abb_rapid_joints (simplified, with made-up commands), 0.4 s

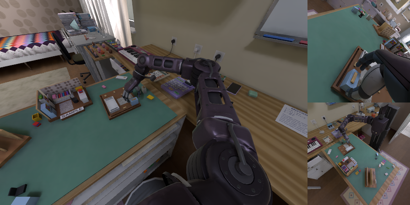R joints 95 56 -98 83 127 -69 -65, 508 -222 69, -1 0 -100, 10 99 0, 53, tips 12 6 104, 20 72 105, 5 71 105, -8 34 53, -18 33 47. Torso joints 530. Base. Head -38 46. Camera 116 -59 462, 54 -42 -72, -62 -79 0
MoveAbsJ [95.1,56.3,-98.3,82.8,126.5,-68.7,-65.2], v10, fine, tool0;
g_MoveTo 52.7;
Set_thumb [12.5,6.3,104.2];
Set_index [19.8,71.7,105.3];
Set_middle [4.6,71.5,104.8];
Set_ring [-8.4,34.2,52.6];
Set_little [-18.4,32.9,47.2];
Set_torso [530.0];
Set_base [0.0,0.0,0.0];
Set_head [-38.1,46.0];

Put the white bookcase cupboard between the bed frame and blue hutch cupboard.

MoveAbsJ [95.6,56.2,-98.0,82.9,126.6,-69.2,-64.7], v20, fine, tool0;
g_MoveTo 51.0;
Set_thumb [12.6,6.7,104.2];
Set_index [19.8,72.0,105.3];
Set_middle [4.6,70.9,104.8];
Set_ring [-8.4,34.4,55.2];
Set_little [-17.2,32.0,49.0];
Set_base [0.0,-0.1,0.0];
